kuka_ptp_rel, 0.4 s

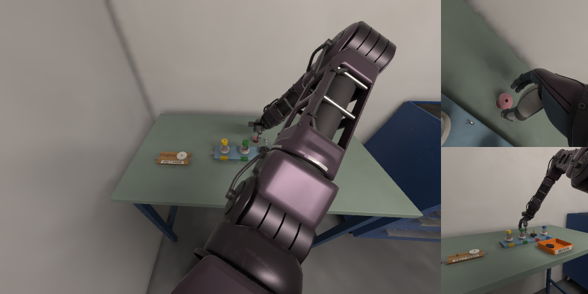R joints 19 122 -83 103 22 -14 125, 192 -632 897, 1 0 -100, 48 -88 0, 46, tips 12 10 105, 20 69 106, 5 69 106, -8 34 53, -18 33 47. Torso joints 648. Base. Head -61 46. Camera 88 -75 1370, 34 -61 -72, -88 -48 0

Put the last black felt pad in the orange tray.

PTP_REL {A1 0.27, A2 10.84, A3 -0.50, A4 8.91, A5 1.87, A6 1.99, A7 -0.85}
GRIP(46.3)
SET_thumb({thumb_x 0.6, thumb_y 1.2, thumb_z 0.0})
SET_index({index_x 0.0, index_y -1.4, index_z 0.1})
SET_middle({middle_x 0.0, middle_y -1.2, middle_z 0.1})
SET_ring({ring_x 0.0, ring_y -0.1, ring_z 2.1})
SET_little({little_x 0.4, little_y -0.6, little_z 0.9})
